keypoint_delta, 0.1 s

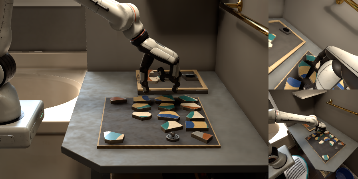R 95 463 1405, 0 100 3, 99 0 12, 53, tips 21 15 177, 21 116 178, 9 61 105, -15 57 94, -30 56 85. Base. Camera 535, 0 32 95, 100 0 0

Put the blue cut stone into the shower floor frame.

R509499444506500513496499476t499501500i500501500m500500500r500500500l500500501 B500500500
